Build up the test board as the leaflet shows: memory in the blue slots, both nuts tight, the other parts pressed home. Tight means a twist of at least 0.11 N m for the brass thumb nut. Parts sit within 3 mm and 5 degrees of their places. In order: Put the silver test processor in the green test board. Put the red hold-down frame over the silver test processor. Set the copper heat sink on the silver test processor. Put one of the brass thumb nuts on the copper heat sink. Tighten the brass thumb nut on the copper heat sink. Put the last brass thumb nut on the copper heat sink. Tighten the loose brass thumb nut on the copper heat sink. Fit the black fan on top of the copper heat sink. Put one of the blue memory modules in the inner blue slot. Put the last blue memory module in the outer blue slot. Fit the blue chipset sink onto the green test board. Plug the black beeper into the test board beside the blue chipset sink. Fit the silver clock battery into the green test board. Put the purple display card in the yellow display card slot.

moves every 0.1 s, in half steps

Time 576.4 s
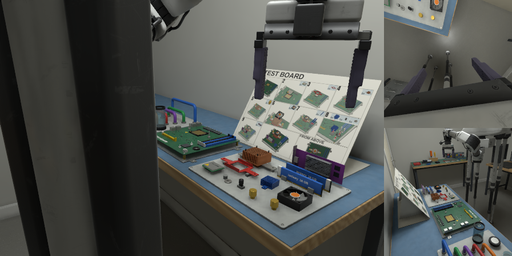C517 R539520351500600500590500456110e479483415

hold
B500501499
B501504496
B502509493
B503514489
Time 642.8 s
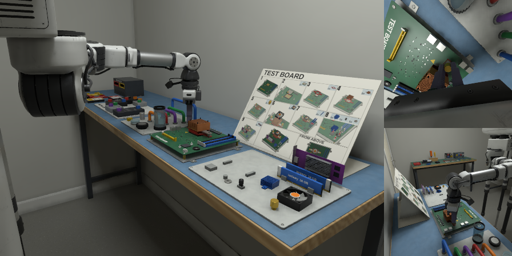C517 R496576524500600500513500599016e420512478

R502498502500610498500
R502498502500610500500
R502498502500610500500
R502498500500610498500
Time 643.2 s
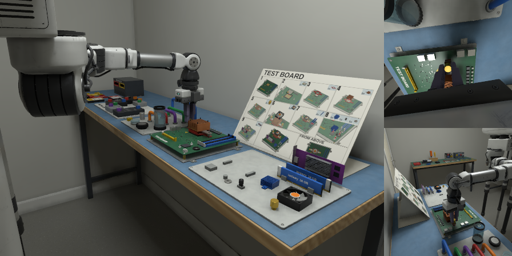C517 R496576524500600500575500566016e420513478

R502498500500610498500
R502498500500610500500
R502498500500608500500
R502498500500608500500
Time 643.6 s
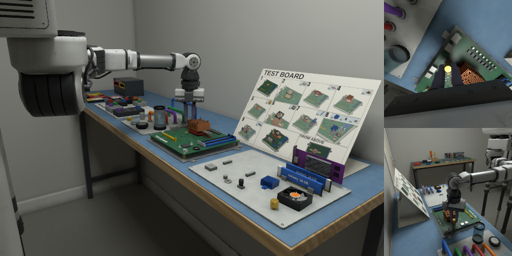C517 R496576524500600500598500481016e419515479

R502498500500608500500
R502498500500592500500
R502498500500570498500
R502498500500540498500
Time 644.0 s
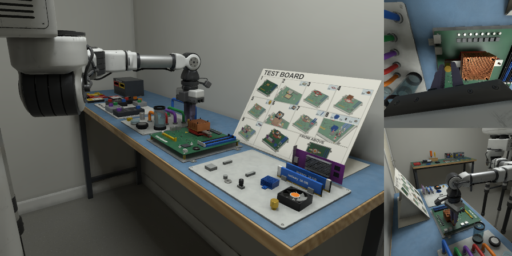C517 R496576524500600500570500428016e419516479

hold
hold
R502498500500500500510
R502498500500500500509
hold
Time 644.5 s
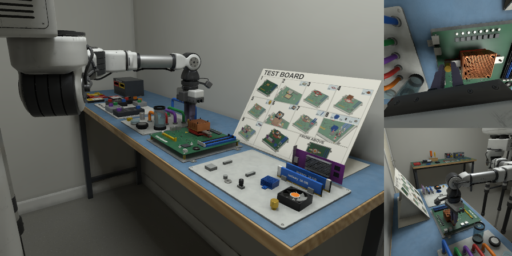C517 R497576524500600500568500426019e420516479

hold
R498500500500498500500
R498500500500476500500
R500500500500446500500
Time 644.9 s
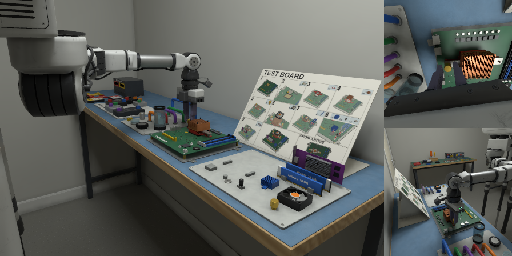C517 R497576524500600500573500431025e419516479

R500502500500418500500
R500502500500398500500
R500500500500390500500
R500498500500388500500
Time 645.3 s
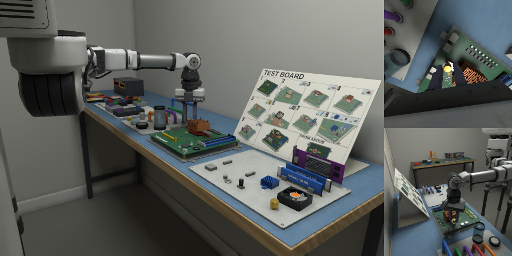C517 R497576524500600500600500494025e420514479

R500500500500388500500
R500500500500388500500
R500500500500388500500e500500500
R500500500500388500500
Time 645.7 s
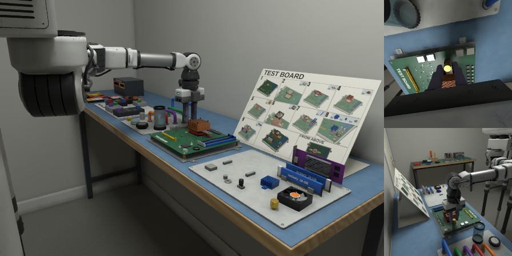C517 R497576524500600500571500570025e420513478

R500500500500388500500
R500500500500388500500
R500500500500388500500
R500500500500386500500
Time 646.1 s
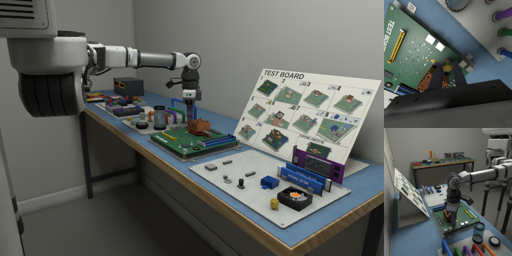C517 R497576524500600500496500600025e420512478

R500500500500386500500
R500500500500388500500
R500500500500388500500
R500500500500388500500
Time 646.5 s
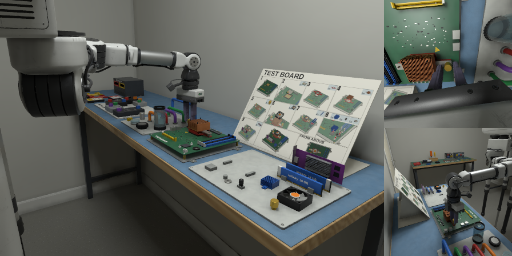C517 R497576524500600500423500564025e420509478

R500500500500388500500
R500500500500388500500
R500500500500388500500
R500500500500388500500
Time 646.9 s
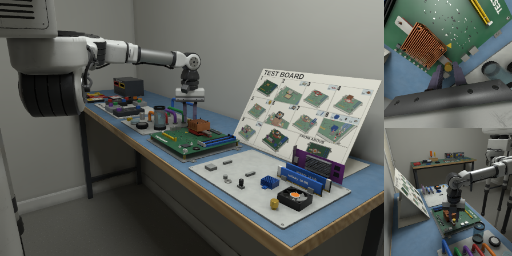C517 R497576524500600500401500486025e421507478

R500500500500400500500e502494500
R498500500500418500500
R498500500500450500500
hold
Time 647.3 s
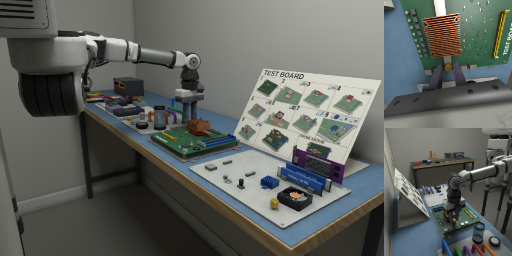C517 R497576524500600500426500433025e421505477

R500500500500496500500
hold
hold
R500500500500502500475
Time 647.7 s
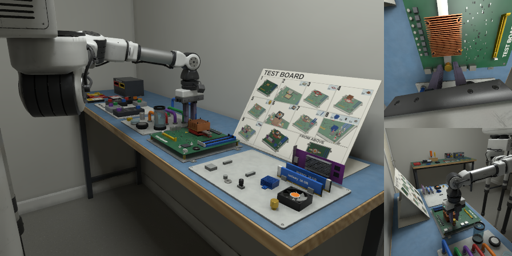C517 R497576524500600500427500432025e421505477

hold
hold
hold
hold
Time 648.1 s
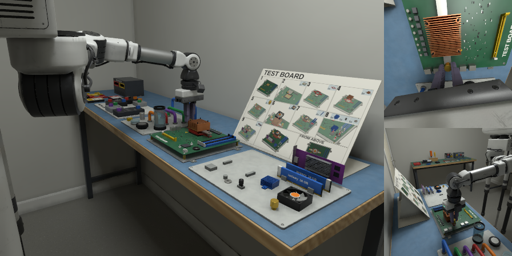C517 R496576524500600500426500432016e421505477

R502500500500516500500
R502500500500540500500
R502500500500568500500
R502500500500590500500
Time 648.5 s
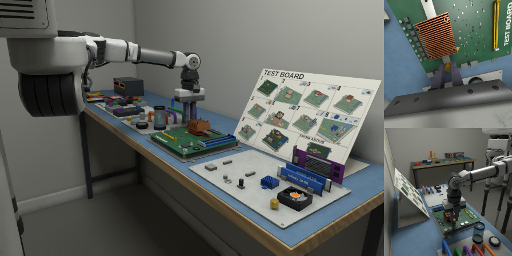C517 R496576524500600500411500455016e421506477

R502500500500602500500
R502500500500606500500
R502500500500606500500
R502500500500606500500
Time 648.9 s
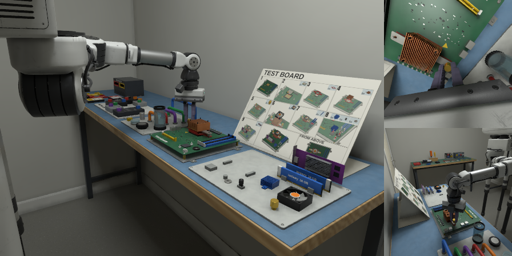C517 R497576524500600500405500530016e420509478

R502500500500606500500
R502500500500604500500
R502500500500604500500
R500500500500606498500
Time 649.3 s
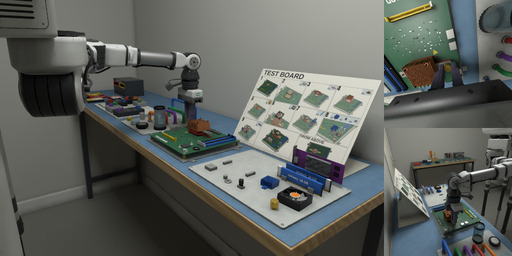C517 R497576524500600500453500588016e420511478

R502500500500606498500
R502500500500604500500
R502498502500604500500
R500498502500604500500
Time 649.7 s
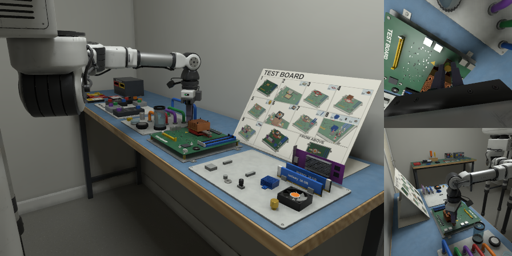C517 R497576524500600500529500596016e420512478

R500498502500588498500
R502498502500566498500
R502498502500538500500
hold
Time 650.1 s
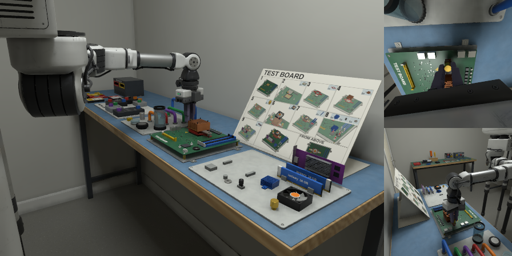C517 R496576524500600500570500572016e420514478

R500498502502504500500
hold
hold
R502498502500516500500
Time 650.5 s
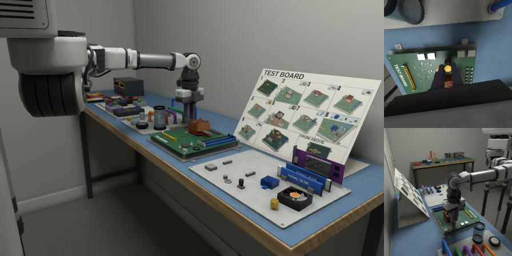C517 R496576524500600500572500569016e419513478

R502498502500530500500
R502498502500524500500
hold
hold
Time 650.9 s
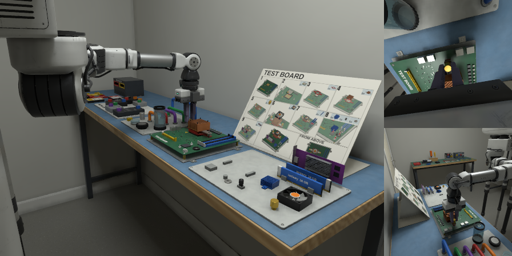C517 R496576524499600500581501558016e420514478

R500500500500500500500
hold
hold
hold
R500500500500500500514
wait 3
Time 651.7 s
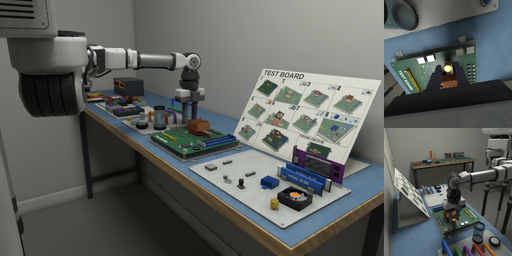C517 R497576524500600500581500558030e420514478

hold
hold
R500486500
R503470495
R511458473500492500500
